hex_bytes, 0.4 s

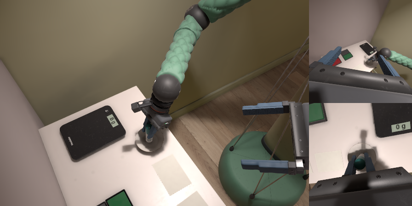R -22 782 459, -29 94 -20, -56 0 83, 24. L 182 418 238, -90 39 21, 23 0 97, 110. Camera 858, 0 80 60, 100 0 0

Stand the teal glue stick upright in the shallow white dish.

7E17FC8387FD800811D1D7FC7F67FF800800800000
